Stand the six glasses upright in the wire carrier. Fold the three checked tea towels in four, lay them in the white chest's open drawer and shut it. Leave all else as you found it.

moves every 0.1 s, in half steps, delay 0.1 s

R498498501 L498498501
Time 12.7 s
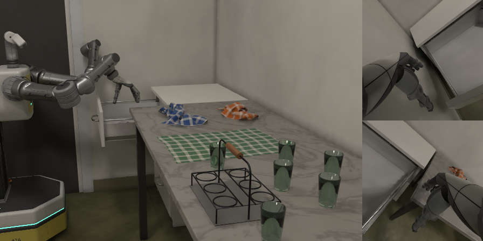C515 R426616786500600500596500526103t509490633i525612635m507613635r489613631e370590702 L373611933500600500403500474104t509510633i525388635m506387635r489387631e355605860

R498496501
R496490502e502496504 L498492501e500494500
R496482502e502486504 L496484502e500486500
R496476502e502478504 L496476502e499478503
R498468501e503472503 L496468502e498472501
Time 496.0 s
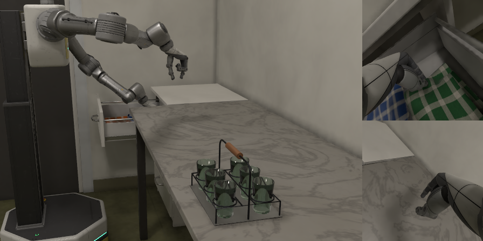C515 R497571717500600500585500553017t515527634i516574636m507547580r489543571e437512622 L458667850492600497405492469000t518455634i517440636m507452568r489453560e360579867

Lt502482493
L498498501t502482493
Lt502482493
Lt502482493
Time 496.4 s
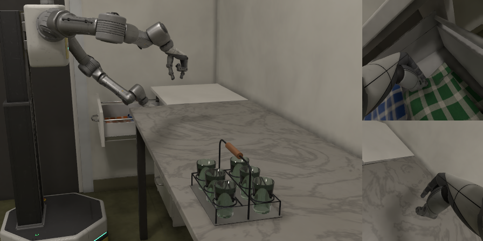C515 R497571717500600500585500553017t515527634i516574636m507547580r489543571e437512622 L459668850493600498405493469000t518455634i517440636m507452568r489453560e360580866

Lt502482493
Lt502482493
Lt502482493
Lt501484494i503518493
Lt500493497i502510496m500500502r500502503
Lt499507499i500496498m500503506r500503507
Lt498514500i499489499m500500508r500501508
Lt498515500i499488500m500501506r500502507
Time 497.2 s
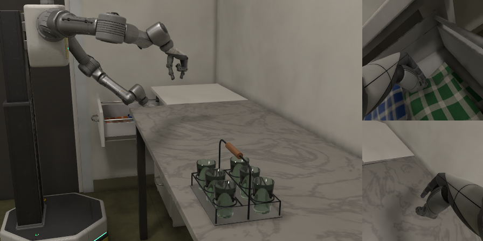C515 R497571717500600500585500553017t515527634i516574636m507547580r489543571e437512622 L459668850493600498405493469000t517459634i518439635m507453572r489456565e360580866

Lr500501505
Lt499504500i499497500m500500502
Lm500500502
L497494499501500497500t500499500i500501500m500500502
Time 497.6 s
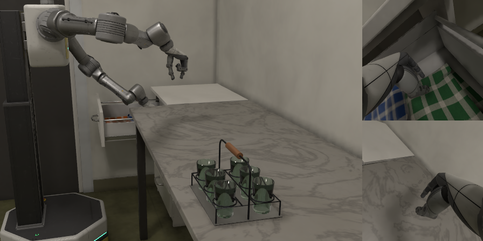C515 R497571717500600500585500553017t515527634i516574636m507547580r489543571e437512622 L459668850493600498405493469015t515471634i516428635m507453577r489457571e360580866

L493476499502500495500m500500502
L486456497503500492500m500500502e478488520
L473440494503500492500e470480531
L465434494502500495500
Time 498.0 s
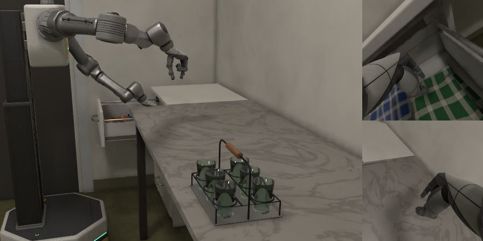C515 R497571717500600500585500553017t515527634i516574636m507547580r489543571e437512622 L457662850497600500405497469013t515470634i517428635m507453579r489457571e357579868

L460432493500500496500
L458434494
L451438497501500497500
L445442498
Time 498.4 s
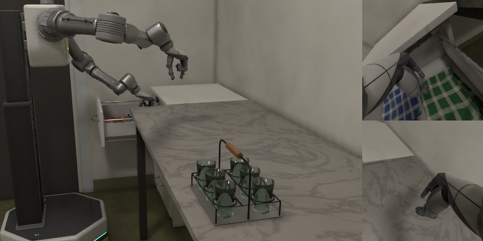C515 R497571717500600500585500553017t515527634i516574636m507547580r489543571e437512622 L449648848501600500405501468013t515470634i517428635m507453580r489457571e348573875

L439444500499500498500e455464533
L439446500499500498500e456462530
L439448500e455464526
L439448500502498499500e456464524
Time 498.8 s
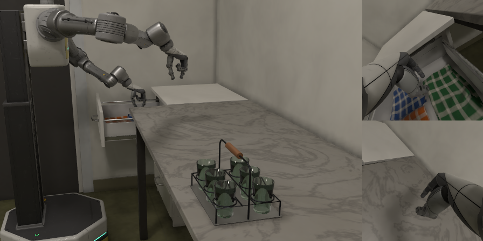C515 R497571717500600500585500553017t515527634i516574636m507547580r489543571e437512622 L437636848503600501405503468013t515470634i517428635m507453580r489457571e337566882

L439448500501498497500
L441448500
L445452500
L452458499500500500500
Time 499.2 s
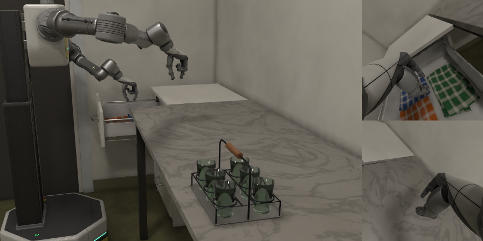C515 R497571717500600500585500553017t515527634i516574636m507547580r489543571e437512623 L424625848504600502406505467013t515470634i517428635m507453580r489457571e326558887

L462466499
L474476500502500499500
L485488500
L495496498500500500500
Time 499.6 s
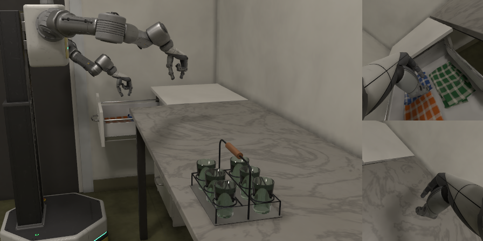C515 R497571717500600500585500553017t515527634i516574636m507547580r489543571e437513623 L417619848505600502406506467013t515470634i517428635m507453580r489457571e320552889

hold
hold
hold
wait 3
L500512489496500506500
